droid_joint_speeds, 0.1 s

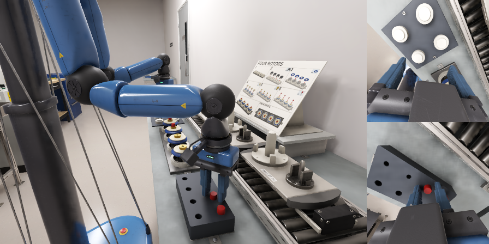R joints 28 6 86 0 -91 -74, 423 -400 10, 0 0 -100, 71 -70 -1, 31. L joints 22 -3 110 0 -107 24, 389 339 90, 0 0 -100, 72 -70 0, 94. Torso joints 845. Base. Camera 282 -776 322, 17 93 -31, 98 -19 -3

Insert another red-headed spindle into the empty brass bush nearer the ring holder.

[0.00, 0.00, 0.00, 0.00, 0.00, 0.00, 0.67, 0.00, 0.00, 0.00, 0.00, 0.00, 0.00, 0.00, 0.000, 0.000, 0.000, 0.00]
